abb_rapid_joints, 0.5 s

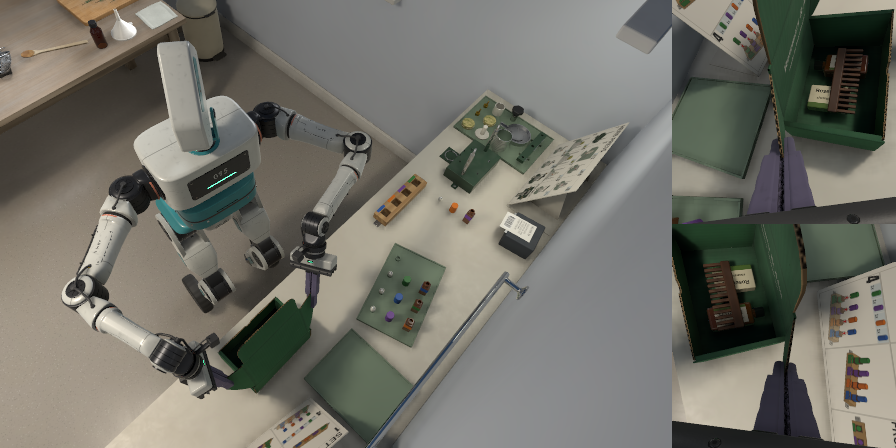R joints 93 50 -79 72 -84 81 -56, 617 -309 173, 29 27 -92, 94 -24 22, 2. L joints 96 30 -92 98 -103 59 10, 573 13 153, 44 -38 -81, -84 -50 -23, 2. Torso joints 309. Base. Camera 932 -302 1487, -34 36 -87, 63 77 7
T_ROB_R: MoveAbsJ [92.5,50.3,-79.2,71.8,-84.0,81.0,-56.1], vmax, fine, tool0;
T_ROB_R: g_MoveTo 2.0;
T_ROB_L: MoveAbsJ [95.9,30.4,-92.2,98.3,-103.2,58.9,9.6], vmax, fine, tool0;
T_ROB_L: g_MoveTo 2.3;
Set_torso [309.1];
Set_base [0.0,0.0,0.0];

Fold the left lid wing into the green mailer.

T_ROB_R: MoveAbsJ [91.6,56.0,-79.9,85.4,-88.9,75.9,-27.6], vmax, fine, tool0;
T_ROB_R: g_MoveTo 0.0;
T_ROB_L: MoveAbsJ [95.2,26.2,-93.1,106.2,-119.4,66.6,45.1], vmax, fine, tool0;
T_ROB_L: g_MoveTo 0.0;
Set_torso [310.3];
Set_base [0.1,0.0,0.0];
